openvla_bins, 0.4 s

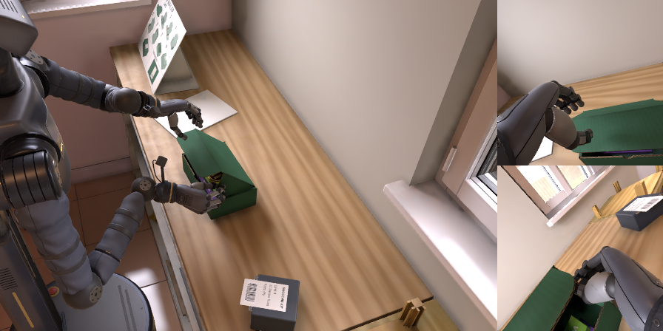R -82 67 1389, 69 -22 69, 68 52 -51, 0, tips 16 38 124, 22 52 125, 3 53 125, -12 51 120, -27 49 110. L -174 -108 1429, 39 68 62, -69 66 -29, 43, tips 15 -18 124, 21 -76 125, 4 -76 125, -12 -76 122, -28 -79 109. Base. Camera 1945, 4 -73 -69

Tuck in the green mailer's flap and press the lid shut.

128 128 128 128 128 128 0 128 128 128 128 128 128 128 128 128 128 128 128 128 128 128 151 162 116 162 125 190 115 128 128 128 128 128 128 128 128 128 128 128 128 128 128 128 128 128 128
